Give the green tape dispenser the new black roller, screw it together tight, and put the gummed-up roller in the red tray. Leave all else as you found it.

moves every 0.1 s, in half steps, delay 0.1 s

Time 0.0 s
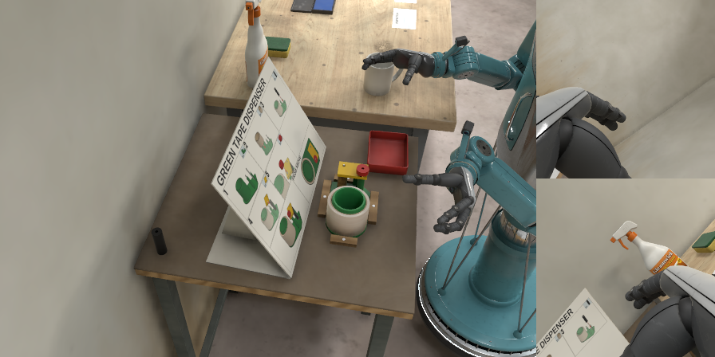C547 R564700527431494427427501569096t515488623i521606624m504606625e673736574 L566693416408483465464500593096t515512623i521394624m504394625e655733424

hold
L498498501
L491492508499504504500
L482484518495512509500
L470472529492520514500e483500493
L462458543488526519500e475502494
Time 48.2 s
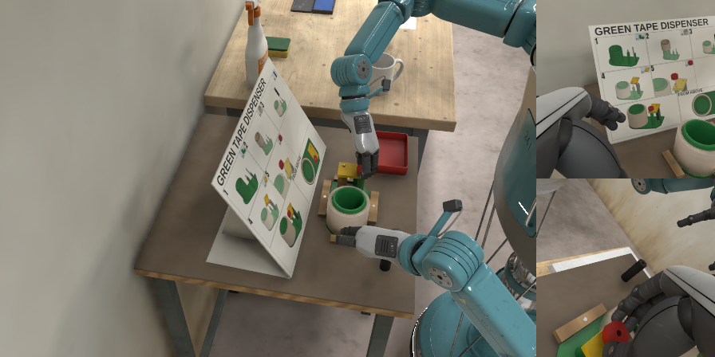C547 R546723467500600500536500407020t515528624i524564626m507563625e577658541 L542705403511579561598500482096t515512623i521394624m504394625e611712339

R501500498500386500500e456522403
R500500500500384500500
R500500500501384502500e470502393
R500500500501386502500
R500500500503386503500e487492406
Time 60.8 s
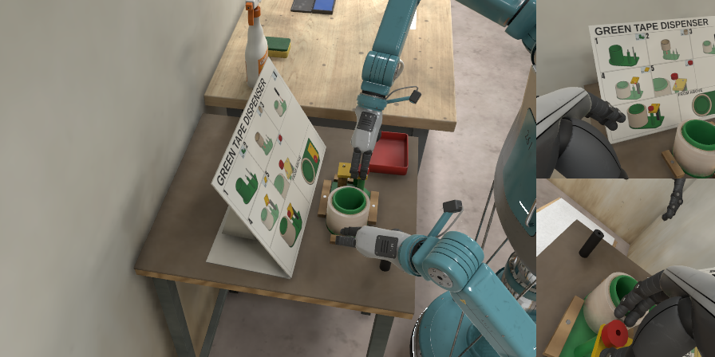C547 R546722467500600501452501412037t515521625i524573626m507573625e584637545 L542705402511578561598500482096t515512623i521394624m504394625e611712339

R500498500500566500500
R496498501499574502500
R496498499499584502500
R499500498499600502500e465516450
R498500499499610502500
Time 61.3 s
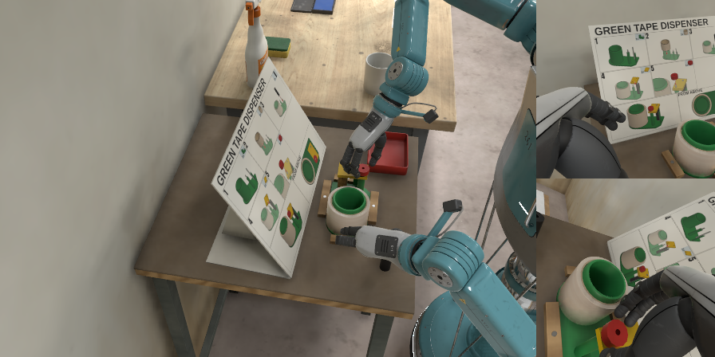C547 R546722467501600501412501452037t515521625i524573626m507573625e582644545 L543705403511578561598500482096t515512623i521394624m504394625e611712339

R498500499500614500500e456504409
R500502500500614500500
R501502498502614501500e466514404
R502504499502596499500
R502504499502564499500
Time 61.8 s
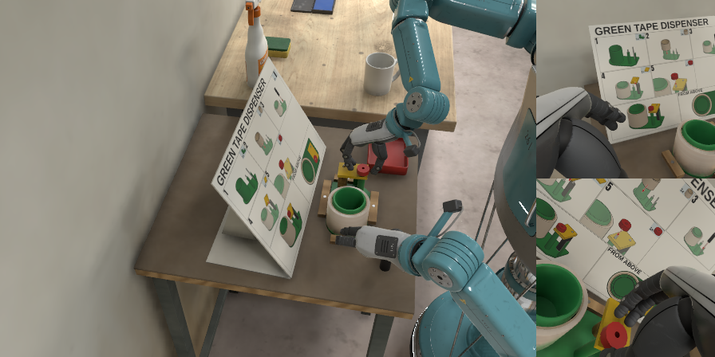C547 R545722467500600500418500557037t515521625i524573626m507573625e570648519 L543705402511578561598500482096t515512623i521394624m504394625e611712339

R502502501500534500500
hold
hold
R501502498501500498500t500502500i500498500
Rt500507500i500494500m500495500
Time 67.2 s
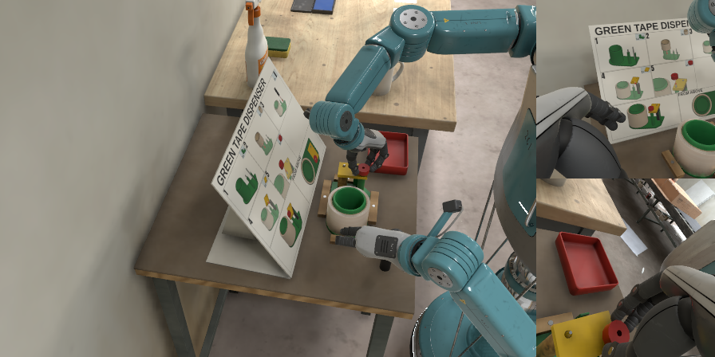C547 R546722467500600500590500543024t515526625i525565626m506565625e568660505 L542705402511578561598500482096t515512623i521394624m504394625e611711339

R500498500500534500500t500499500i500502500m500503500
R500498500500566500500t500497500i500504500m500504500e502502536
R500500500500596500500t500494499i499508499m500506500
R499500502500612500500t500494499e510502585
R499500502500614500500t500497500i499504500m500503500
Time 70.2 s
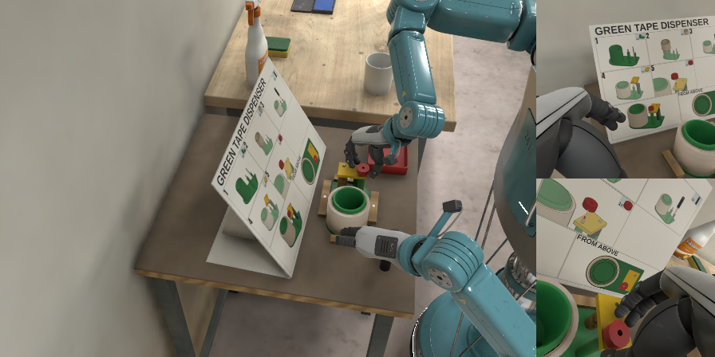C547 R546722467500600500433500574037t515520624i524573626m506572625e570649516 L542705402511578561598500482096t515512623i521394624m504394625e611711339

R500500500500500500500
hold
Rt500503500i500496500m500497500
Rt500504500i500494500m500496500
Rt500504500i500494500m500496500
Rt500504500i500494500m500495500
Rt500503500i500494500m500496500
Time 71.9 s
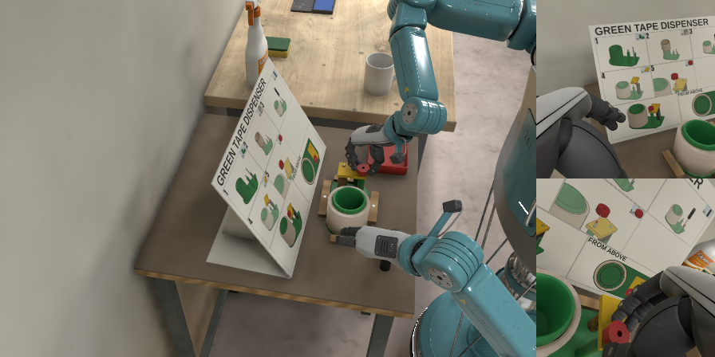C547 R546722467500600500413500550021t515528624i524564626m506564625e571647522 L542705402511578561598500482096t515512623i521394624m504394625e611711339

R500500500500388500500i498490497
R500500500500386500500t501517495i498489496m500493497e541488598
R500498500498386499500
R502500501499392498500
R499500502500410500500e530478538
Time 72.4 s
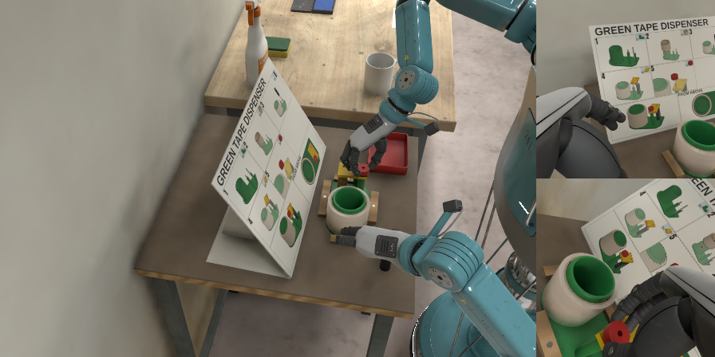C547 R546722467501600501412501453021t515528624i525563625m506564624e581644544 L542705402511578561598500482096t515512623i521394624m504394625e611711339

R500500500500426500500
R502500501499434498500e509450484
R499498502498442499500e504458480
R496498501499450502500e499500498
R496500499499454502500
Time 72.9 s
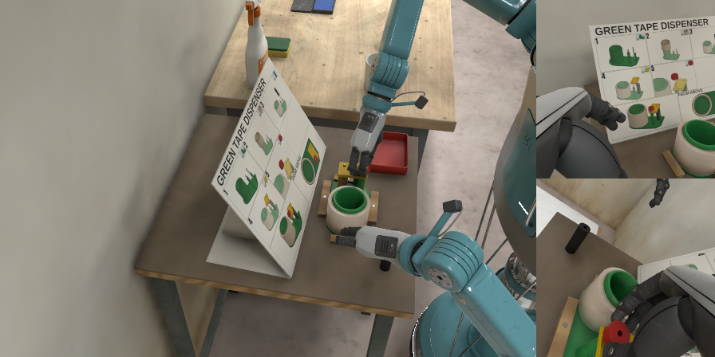C547 R546722467500600500452500412021t515528624i525563625m506564624e584636544 L543705402511578561598500482096t515512623i521394624m504394625e611712339

R500500500500456500500t500512497i498493498m500496499e496568532
R500498500500454500500
R500500500500442500500
R500500500500424500500
R500500500500412500500t500513496i499492497e474550469
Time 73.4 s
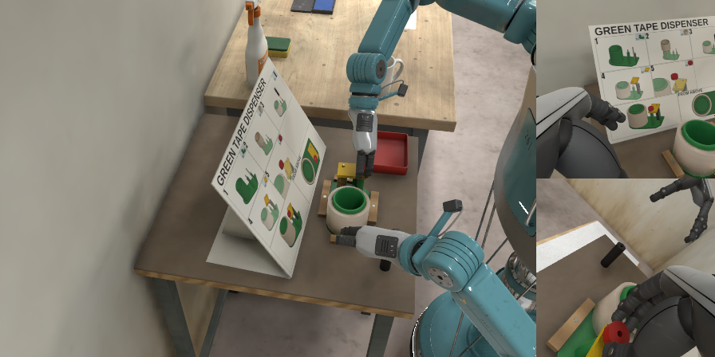C547 R546722467500600500501500400022t515527624i524564626m506564625e581654547 L543705402511578561598500482096t515512623i521394624m504394625e611712339

R500500500500400500500t500515496i499490497m500495498
R500500500500390500500t501517495m500494497e457528420
R500500500500386500500i498489497m500493497
R501498498502384501500t501517495
R502500499501384502500e469502395
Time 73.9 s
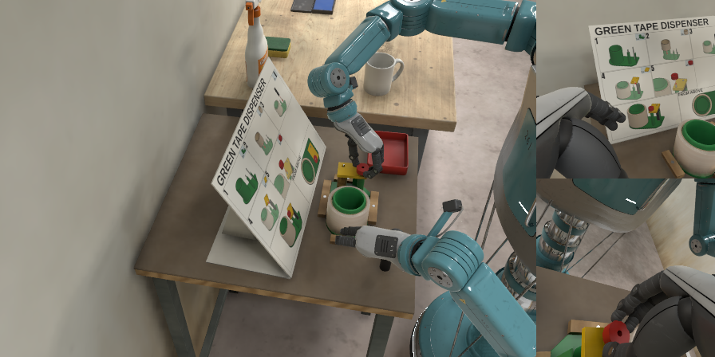C547 R546722467501600499584499445021t515528624i524563626m506564624e571662527 L542705402511579561598500482096t515512623i521394624m504394625e611711339

R501500498501386502500
R500500500503386503500
R500498500504392501500e494488423
R500498500504418501500
R498500501503448503500
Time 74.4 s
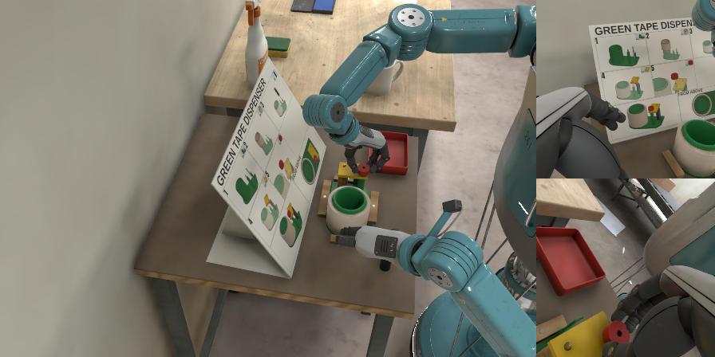C547 R546722467501600499594499535021t516528624i524563626m506564624e568661506 L542705402511578561598500482096t515512623i521394624m504394625e611712339

R499500502501474502500
Rt499515495i498491497m500495498
Rt499513497i498492498m500496499
Rt499515496i498491498
Rt500511497i499493498m500496499
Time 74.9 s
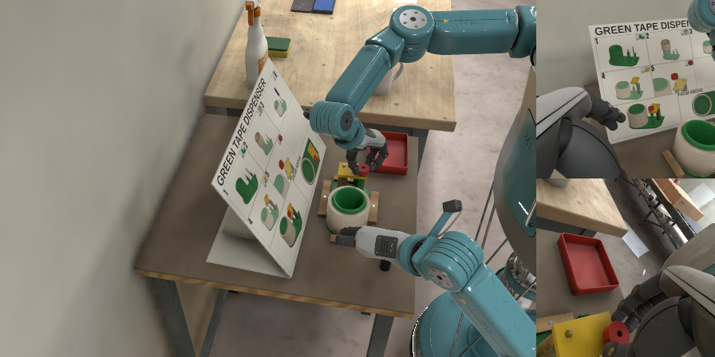C547 R546722467500600500589500545021t515527624i524564626m506564625e568660505 L542705402511578561598500482096t515512623i521394624m504394625e611712339

R500498500500502500500t500503499i500498499m500499499
R500498500500504500500t500499500i500501500m500500499
R500498500500504500500t500499500i500501500m500501500
R500498500500508500500t500499500i500502500m500502500
R500498500500518500500t500498500i500502500m500503500
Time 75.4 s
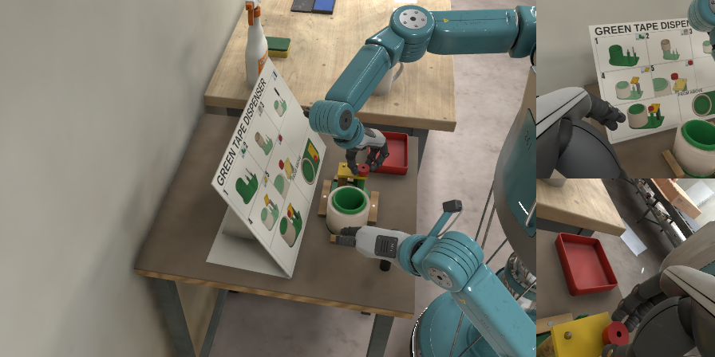C547 R546722467500600500590500543025t515525624i524565626m506565625e568660505 L542705402511578561598500482096t515512623i521394624m504394625e611712339

R500498500500536500500t500495500i500507500m500506500
R500500500500570500500t500495500m500506500e503502539
R499500502500598500500t500498500
R499500502500612500500e510500585
R500500500500614500500
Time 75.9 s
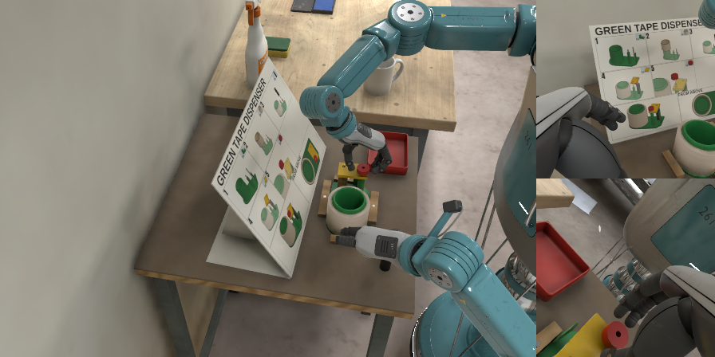C547 R546722467500600500597500476037t515521624i524572626m506572625e569661518 L542705402511578561598500482096t515512623i521394624m504394625e611712339

R500498500500614500500
R500498500498614499500e537488605
R500498500498614501500
R500498500498612501500e543468584
R500500500498604501500
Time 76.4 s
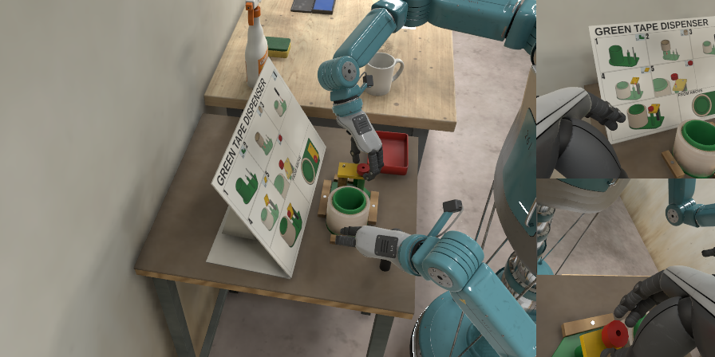C547 R546722467500600501529501404036t515521624i524573626m506572625e578657543 L543705402511578561598500482096t515512623i521394624m504394625e611712339

R500500500498596501500
R502498499498578501500e523440520
R502498499498558499500e514428494
R501500498498548499500
R500500500500544500500
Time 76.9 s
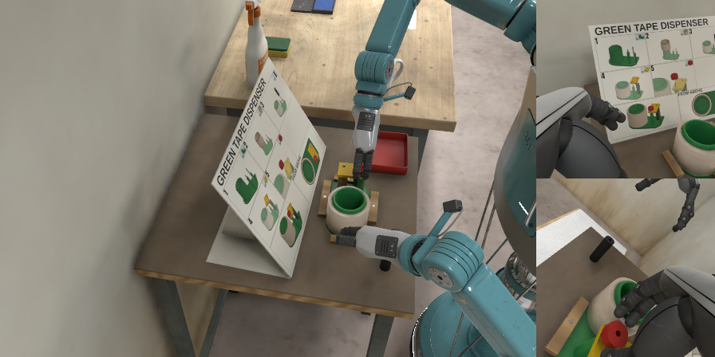C547 R546722467500600500464500407036t515521624i524573626m506572625e583641546 L542705402511578561598500482096t515512623i521394624m504394625e611712339

R502500501501542498500e504446474
R504500499501546498500e501490496
R502500501500558500500e499536523
R496500501499568502500
R494498500499576502500
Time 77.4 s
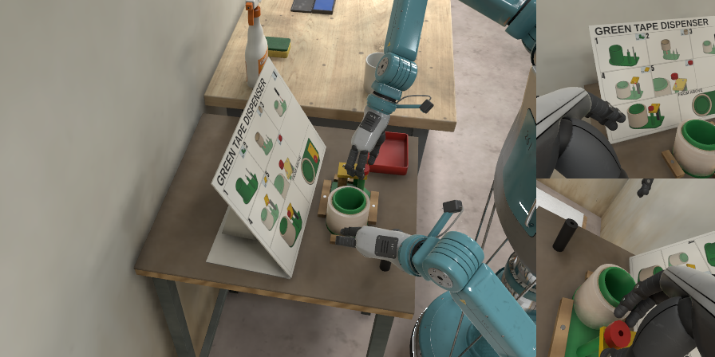C547 R546722467501600501425501434036t515521624i524573626m506572625e583640545 L542705403511578561598500482096t515512623i521394624m504394625e611712339

R497498497499592502500
R501498498499606502500e460512438
R500500500499612502500
R498500499500614500500e458508404
R500502500500614500500
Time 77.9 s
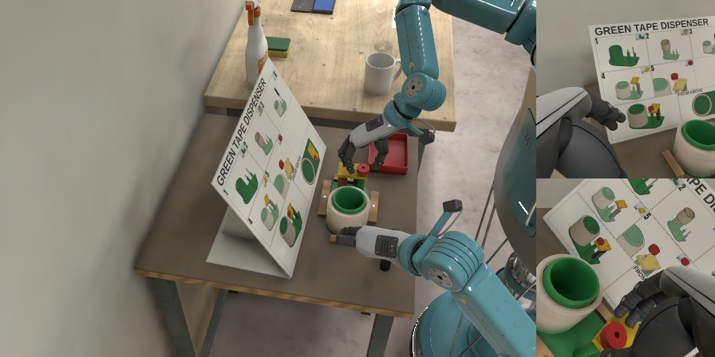C547 R545721467500600500402500521036t515521624i524573626m506572625e574645530 L543705402511578561598500482096t515512623i521394624m504394625e611712339

R502504499500606500500e472518412
R502504499502580499500
R502502499502550499500
R502502501501522498500
R500502500500506500500
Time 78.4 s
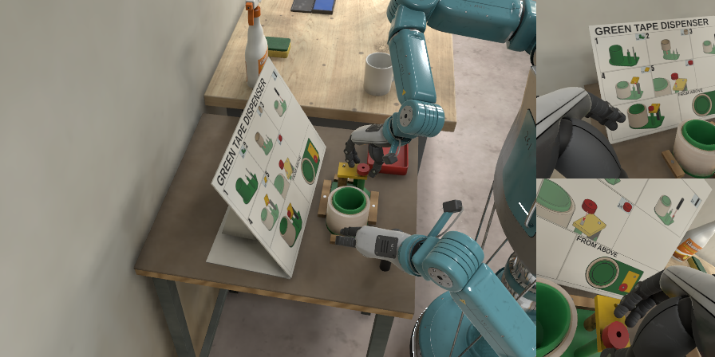C547 R546722467500600500433500574036t515521624i524573626m506572625e570649516 L542705402511578561598500482096t515512623i521394624m504394625e611712339

hold
R500500500
Rt500504500i499495499m501498500
Rt500505500i499493499m501496500
Ri500494500
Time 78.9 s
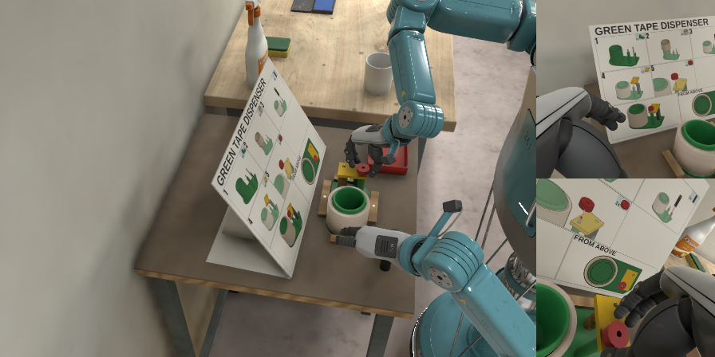C547 R546722467500600500433500574033t515523624i524570625m506571625e570649516 L542705402511578561598500482096t515512623i521394624m504394625e611712339

Rt500504500i500496500m500496500
Rt500504500i500496500m500496500
Rt500499500i500495500m500496500
Ri500499500m500496501
Rt500502499i500499499m500501500
Rt501511498i499496499m499498499
Rt501518496i499492498m499495497
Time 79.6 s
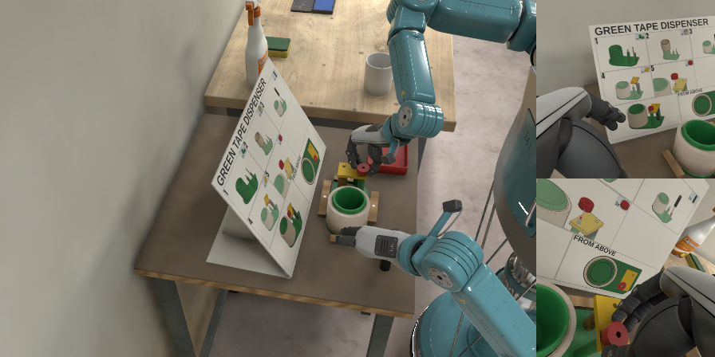C547 R546722467500600500433500574024t515526624i524564625m506566625e570649516 L542705402511578561598500482096t515512623i521394624m504394625e611712339

R500500500500498500500t501514497i499493498
R500500500500490500500t501513497i499491498m500494498
R500502500500472500500
R500502500500436500500e512482543
R502500501501404498500t501514496i498492497
R502500501501388498500t501516496i498491497m500494498e531480591
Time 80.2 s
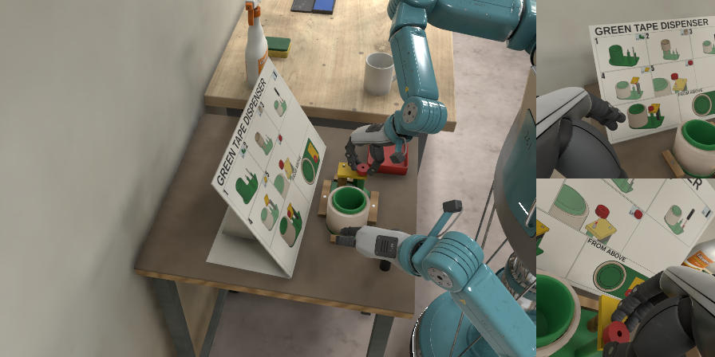C547 R546722467500600500417500556021t515528624i524563626m506565625e571647520 L542705402511578561598500482096t515512623i521394624m504394625e611712339

R500502500498386499500t502518495i498490497m500493498
R500500500498386499500t502519494m500492497e545492593
R502500501500388500500
R502502501500396500500i498489496e536482553
R502504501499404498500e524460518
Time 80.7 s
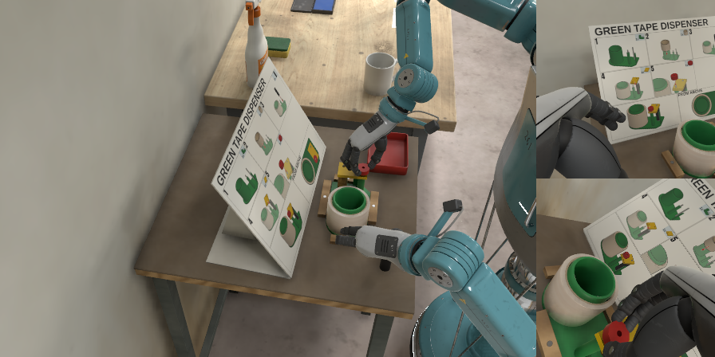C547 R546722467500600501413500450021t515529624i524564626m506565625e582642545 L542705402511578561598500482096t515512623i521394624m504394625e611712339

R502502501499420498500
R499500502498440499500
R496502501500454500500e498504499
R496502499500456500500
R500500500500454500500t501516496i499491498m500494498
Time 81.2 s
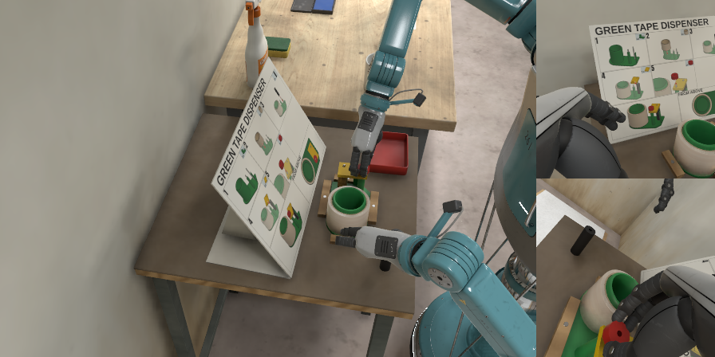C547 R546722467500600501457501410021t515528624i524563625m506564625e583639545 L543705402511578561598500482096t515512623i521394624m504394625e611712339

R499500502500446500500t501519494i499489497m500493497
R499502502500432500500
R500502500500418500500t501517495i498489497
R500502500500406500500t502518494
R500502500500394500500e458536431
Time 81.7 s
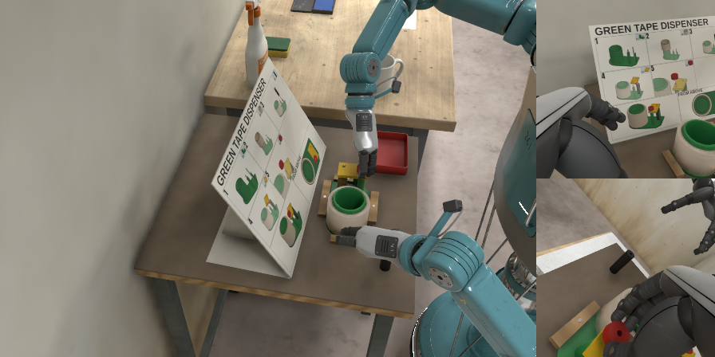C547 R546722467500600500516500401021t515528624i524563626m506565625e579657544 L543705402511578561598500482096t515512623i521394624m504394625e611712339

R500500500500386500500i498489496
R501500498502384501500
R501502498502386501500e465508393
R500500500501386502500
R500500500501386502500
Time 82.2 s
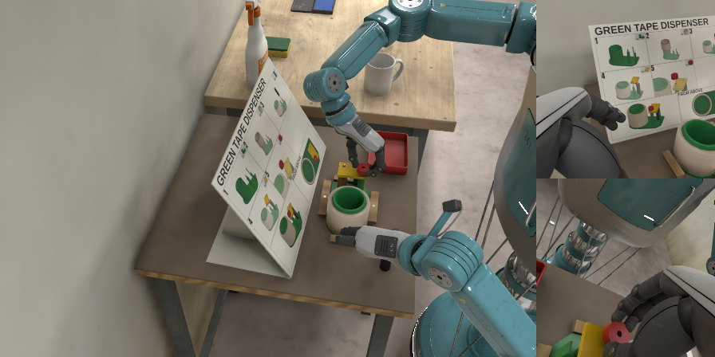C547 R546722467501600499592499462021t515528624i524563625m506564624e569662520 L542705402511579561598500482096t515512623i521394624m504394625e611712339

R500500500503388503500e489490413
R500500500504414501500
R498500499504448501500
R498498499501478502500
R498496499501492502500
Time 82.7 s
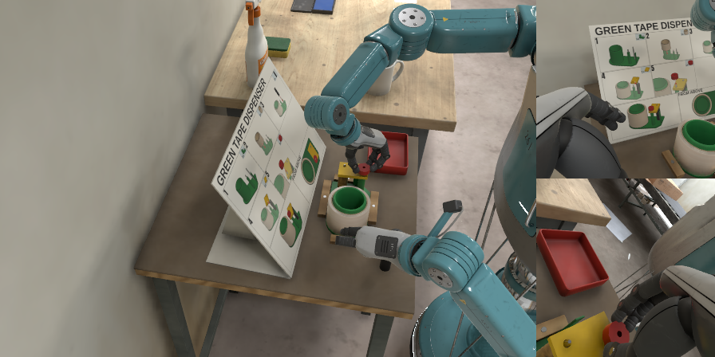C547 R546722467501600499594499534021t515528624i524563625m507564624e568660507 L542705402511578561598500482096t515512623i521394624m504394625e611712339

R500494500
R500494500
R500494500
R500492500
hold
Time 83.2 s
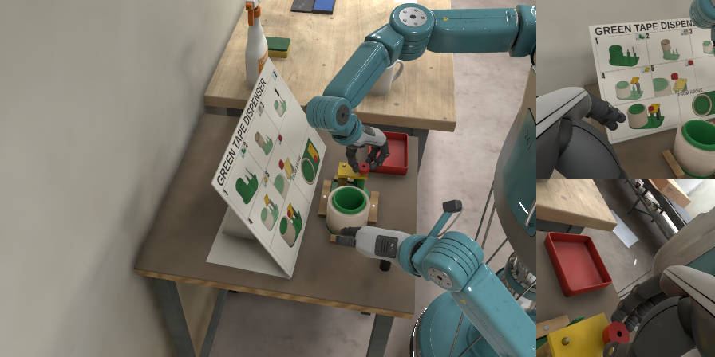C547 R546720467500600500594500535021t515528624i524563625m507564624e568660507 L542705402511578561598500482096t515512623i521394624m504394625e611712339

hold
Rt503514497i498492498m500495499
Rt503513497i498493498
Lt500494501i500502500m500502500
R500490500500502500500 Lt500491501i500505501m500505500
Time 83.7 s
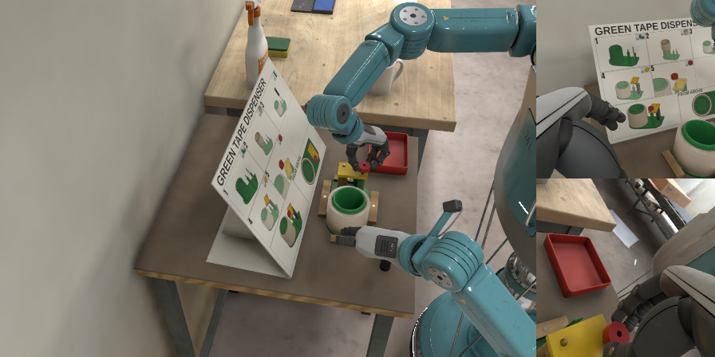C547 R546720467500600500594500535021t515528624i524563625m507565625e568659507 L542705402511578561598500482096t515512623i521395624m504394625e611712339

R499480502500504500500 Li500505501m500505500
R498472512500520500500 L500500508496500501500m500505500
R499468525500540500500e505482545 L499502523493500502500m500505500
R497474537500556500500e508482563 L500504548487500502500m500504500
R498484541500564500500t502514496i499491497 L499508571482500503500
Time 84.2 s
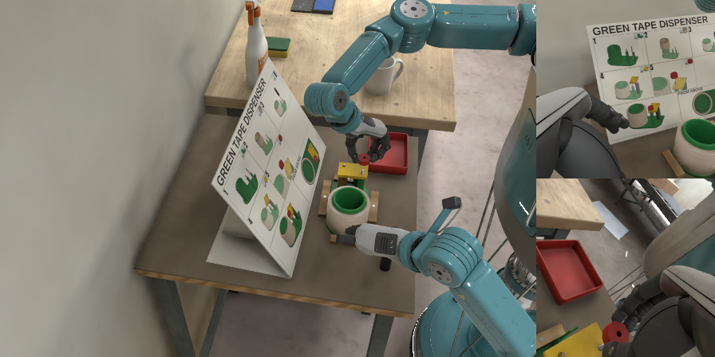C547 R546714470500600500599500516021t516528624i524564625m507564625e569656515 L542705405511581558598500482085t515503624i521405627m504402625e608711342

R498490541500566500500t501513497i499492498 L497508593476500503500
R498492541501566498500 L497510608471500506500t500498501i500492498
R498496541499566498500e525496577 L498512616469500507500t500494501i500495499m500502500
R498504541498566499500e531494578 L498512618469500505500t499500500m500501500
R496510541500566500500t502514496i498491497 L498512616469500505500i500501499
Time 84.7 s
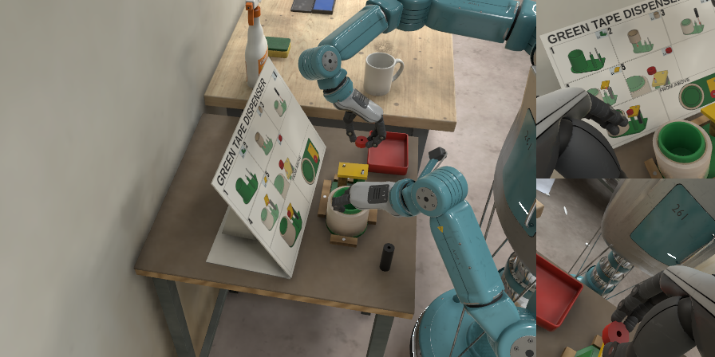C547 R545712481500600500590500456021t515528624i524563626m507565625e575655535 L542709431507593537598500481083t515500625i521400626m504404625e590708362

R496516541500566500500i498492497 L498512616469500507500e438458600
R498524541500566500500 L499512619470500508500t500502500i500502499e437432592
R498530541500566500500t502515496i498491497m500494497 L498514616471500506500i500502500e443416591
R498538541500564500500t502517495i498490497m499493497 L498522602474500505500e465434594
R498546541499564502500t503519495i498489497m499492497 L498532583478500504500e485456583
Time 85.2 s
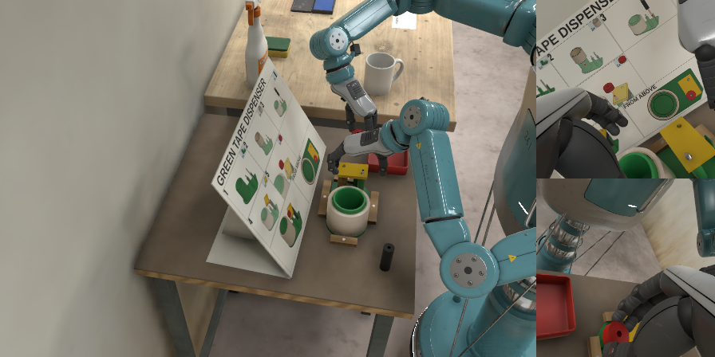C547 R544718492500600501549500413021t515528624i524563625m507564625e586657554 L541713461502600509598500482085t515503624i521403625m504404625e576692388

R499550539499566502500 L500542556486500504500e493474550
R499552539498566499500t502519494 L500544527e495484517
R499556537498564499500 L500542508500500500500e497490497
R497560537499560502500 L499536502e497490491
R498558529499544502500 L500530500e496492493
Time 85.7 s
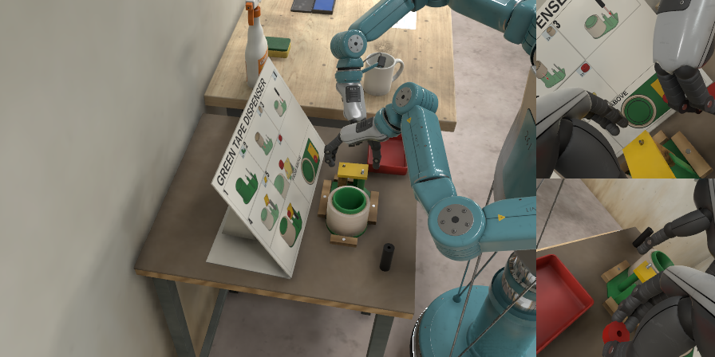C547 R544732502500600500491500400021t515529624i523564626m506564625e599661566 L541723471500600500598500482084t515503624i521404626m504404625e575687394

R499552516500528500500 L501524498e496496493
R500540508500514500500t502517495m500493497 L499514498e497498495
R501530502t501512497i499491497m501495498 L500506500
R499520502
R500514500m500495498
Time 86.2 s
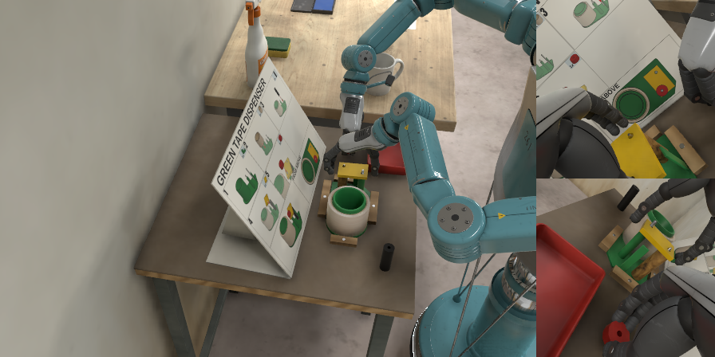C547 R544743506500600500473500404021t515528624i524564626m506565625e600665567 L541727471500600500598500482084t515503624i521404626m504404625e574686393

R500508500
hold
Rt502516496m500494498
hold
Rt502513496i499493498m500495498 Lt500499500i500501500m500502500
Rt501505499i499497499m500498499 Lt500495500i500504500m500505500
Rt500499500i500501500m500501500 Lm500505500e496488499
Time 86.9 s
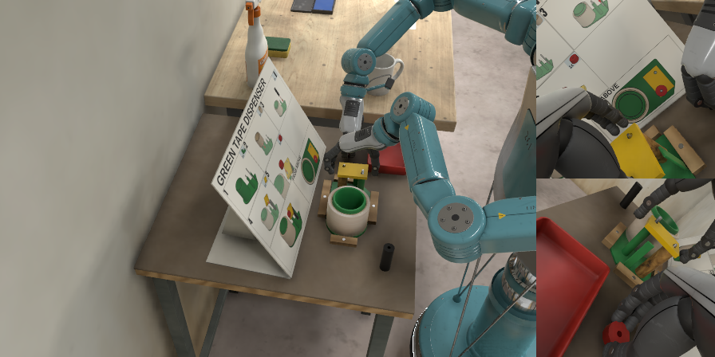C547 R544744506500600500473500404021t515528624i524563625m506564625e600665567 L541727471500600500598500482083t515502625i521404626m504405625e574687393

Rt500499500 Lt500496500i501504500m500505500
Rt500498500i500501500m500502500 L498498499t500496500i501504500m500505500
Rt500498500i500502500m500502500 Lt500496500i500504500m500505500
Rt500496500i500505500m500505500 Lt500496500i500504500m500505500
Rt500495500i500508500m500506500 Lt500496500i500504500m500505500
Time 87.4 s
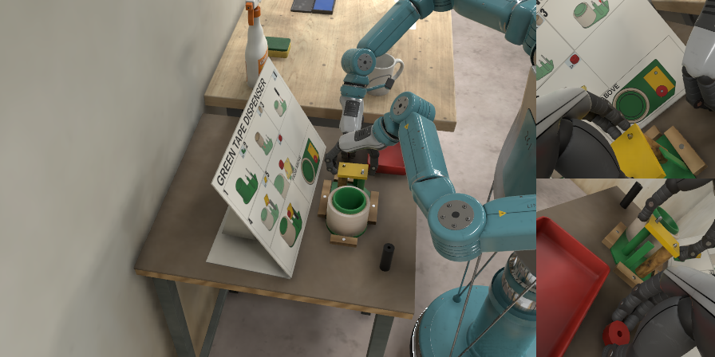C547 R544744506500600500473500404027t515525624i524566625m506567625e600665567 L540727471500600500598500482068t515495625i521411626m504413625e574685393

Ri500506500 Lt500501500i500504500m499500500
Li500504500m500499500
Li500504500
Rt501500500 Lt500494500i500502500m500502500
Lt501487500i500505500m500505500
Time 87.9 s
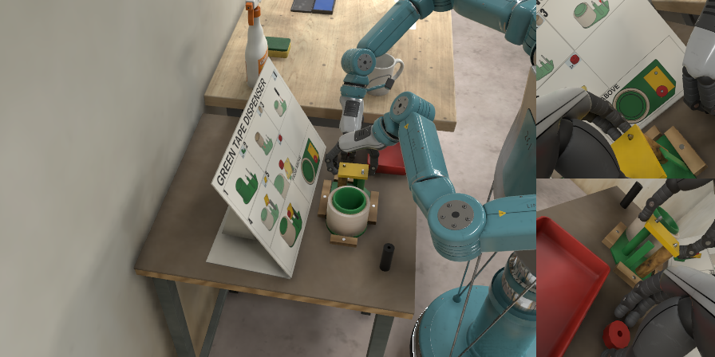C547 R544744506500600500473500404038t515520624i524573626m506573625e600665567 L540727471500600500598500482067t515496625i521415626m504414625e574685393

Lt501482499i499509499m500506499
hold
Lt501483499i500511499m500507499
hold
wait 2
R500492500
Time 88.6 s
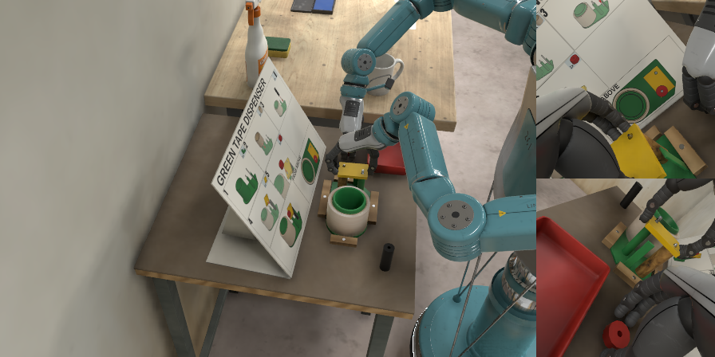C547 R544744506500600500473500404037t515521624i524573626m506573625e600665567 L540727471500600500598500482063t516493624i521416625m504415625e574685393

R500482500
R499462496498506499500
R497446491493514496500
R494446484486530492500
R494460477478544489500e517484512
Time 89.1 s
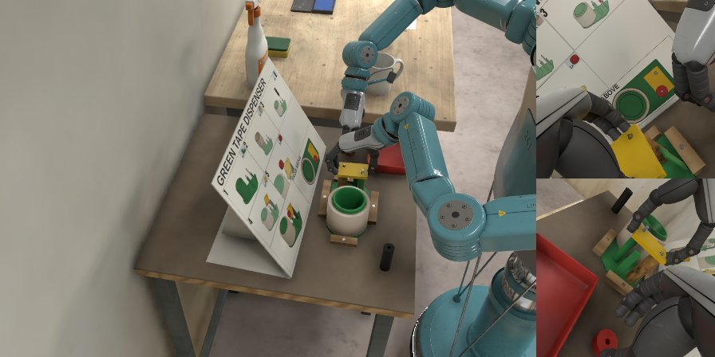C547 R543736505502600496466497406037t515521624i524573626m506573625e603662569 L540727471500600500598500482063t516493624i521416625m504415625e574685393

R494476473472552487500e516488509 L500492500e496490499
R492484472471554485500 L500482500e494478500
R494488473473552486500 L500470500e494474500
R495492475476550489500e507488504 L500464500
R494492477478544489500e502488501 L499460496
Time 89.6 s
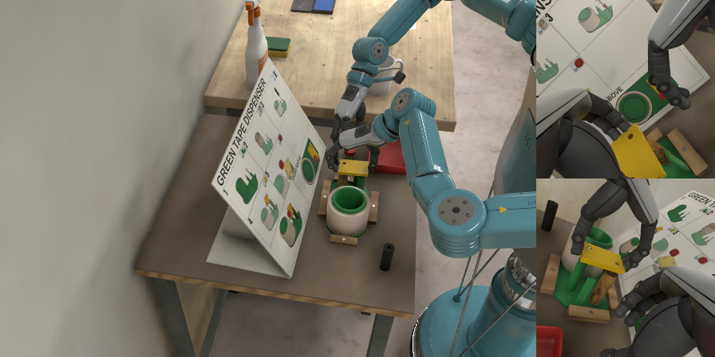C547 R542730497506596471426485434037t515521624i524573626m506573625e605659570 L540723471500600500598500482063t516493624i521416625m504415625e573680393

R496494480480538490500e497490497 L497464489502502499500t499483499
R498494480483532493500e505502504 L494466484505504497500
R499496481483530493500e515532511 L494470479505506497500
R498494480480538490500 L487470459510510495500
R496492478477546487500 L479472431517516491500
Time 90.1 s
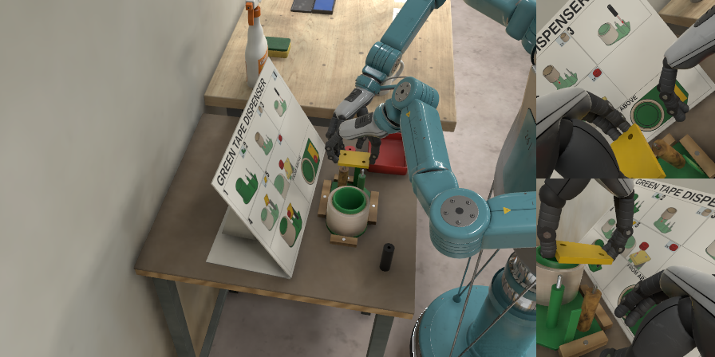C547 R541728491501589455408483464037t515521624i524573626m506573625e607664571 L539714467501600504598499478063t514493624i521416625m504415625e571678385

R494490473474552488500 L473474410522520488500
R494488471474554488500 L471478401524522489500
R494490471472556487500 L469478401524522489500
R493492469471556487500 L469478403525522487500t502484499
R493506467476548491500 L467480402525522487500
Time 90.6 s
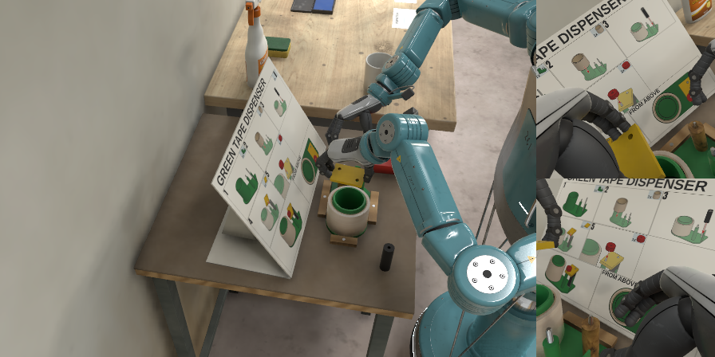C547 R539725483485577438401492514037t515521624i524573626m506573625e608678570 L533707444514596523592496460063t514493624i521416625m504415625e578681356

R491522466481534492500 L468480400525524487500
R492528470489520495500 L469480401525524487500
R494528479 L469478403524522489500
R496522486 L472482412522520490500
R497518491 L476484426519518491500
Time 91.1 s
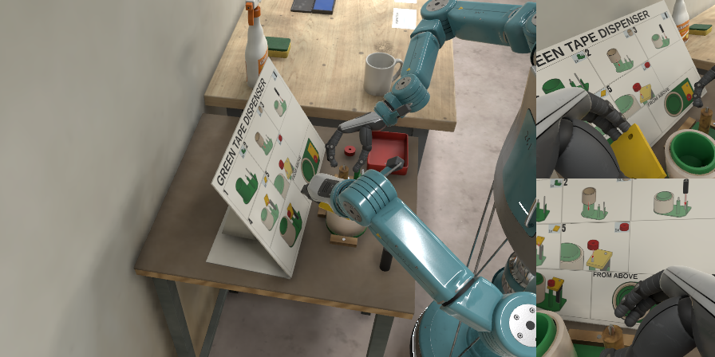C547 R537730476475571434407500536037t515521624i524573626m506573625e603687563 L525701418531587539581498441063t515494624i521416625m504415625e585682345

R497512495 L483488445515514492500
L490492465510510495500
L494496484
L498498493
hold
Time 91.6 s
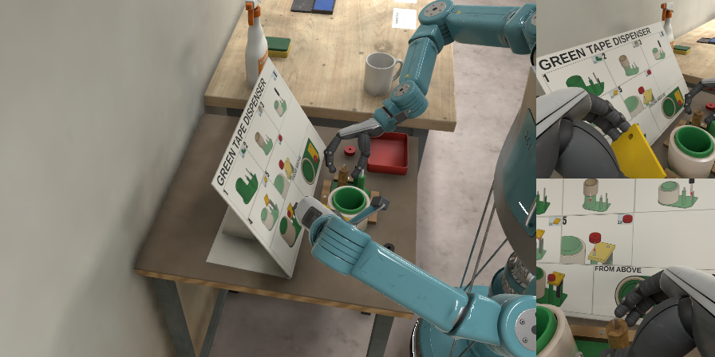C547 R536732475475571434406500535037t515521624i524573626m506573625e602688563 L522698408539581545575500434063t515494624i521416625m504415625e584682345

L500500500
Rt500501500i500498500
Rt500505500i500494500m500496501
hold
Rt500505500i500494500m500495500
Rt500504500i500494500m500494500
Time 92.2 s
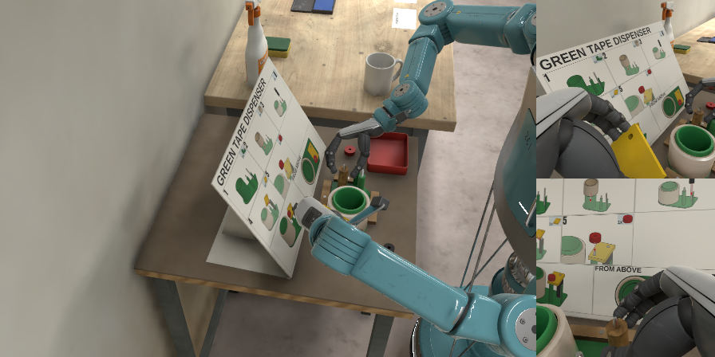C547 R536732475475571434406500535029t515525624i524568626m506569626e602688563 L522698408539581544575500434063t515494624i521416625m504415625e584682345

Rt500504500i500494500m500494500
Rt500504500i500494500m500495500
Rt500504500i500494500m500494500
Rt499499500i500499500m500494500
Rt500502499i499497499m500499499
